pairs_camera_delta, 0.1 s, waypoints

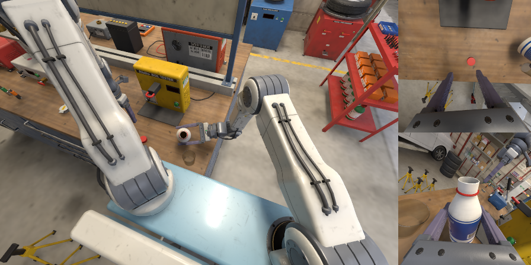R -89 15 718, -98 13 18, -13 -99 3, 64. L -318 -61 694, 0 55 83, 97 19 -13, 56. Camera 707, 0 -55 -83

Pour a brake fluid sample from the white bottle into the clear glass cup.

R: position x=+13 y=+11 z=+5 rotation rx=+15.3 ry=-2.4 rz=+1.1 grip=-6 | L: position x=+0 y=+0 z=+0 rotation rx=-0.1 ry=+0.4 rz=+0.6
